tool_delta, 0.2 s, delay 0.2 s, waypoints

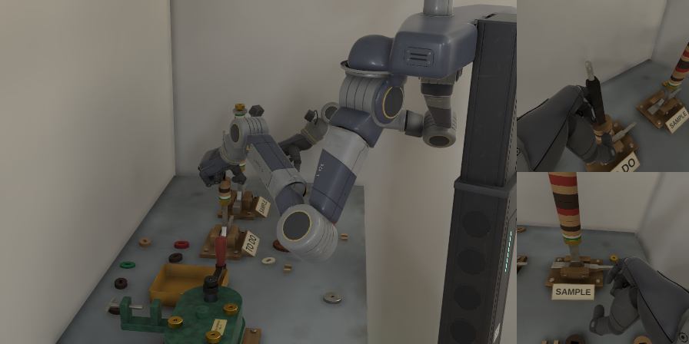R 65 703 1891, -22 87 -45, -90 1 44, 25, tips 16 19 107, 16 74 107, 6 44 74, -10 41 66, -21 39 59. L -75 611 1608, 20 86 46, 92 0 -39, 25, tips 16 -19 107, 17 -74 108, 7 -43 73, -10 -41 64, -22 -40 56. Base. Camera 782, 0 34 94, 100 -1 0

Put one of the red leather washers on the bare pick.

R500500500500500500501t500499500i500500500m500500500r500500499l500500499 L490497482t500500500i501500500m500500500r500500502l500500503 B500500500
